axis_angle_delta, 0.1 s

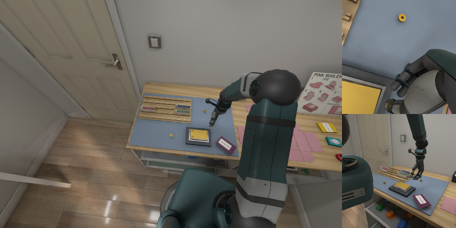R 483 154 117, -66 2 -75, 75 -6 -66, 15, tips 16 32 124, 21 62 125, 4 62 125. Base. Head 26 57. Camera 2 203 875, 48 24 -84, 44 -90 0

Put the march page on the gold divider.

position: 0.9 3.0 0.9; rotation: 0.31 -0.93 0.19 7.7; gripper: 1.5; thumb: 0.0 0.1 0.0; index: 0.0 0.0 0.0; middle: 0.0 -0.1 0.0
base: 0.0 0.0 0.0
head: -0.1 0.0
